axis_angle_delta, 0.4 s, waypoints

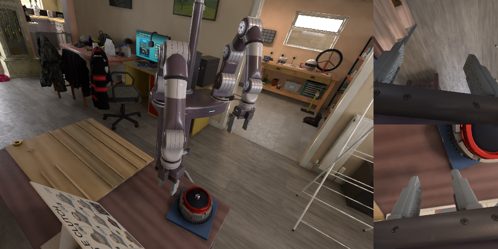R 457 -312 123, 0 0 -100, 88 47 0, 48. L 333 108 238, 0 0 -100, 0 100 0, 94. Base. Camera 841 -518 665, -73 46 -51, 45 88 15

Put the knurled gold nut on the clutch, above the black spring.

right position: -8.2 -12.6 -1.7; rotation: -0.99 0.17 0.02 0.4
left position: 0.0 0.0 0.0
base: 0.0 0.0 0.0
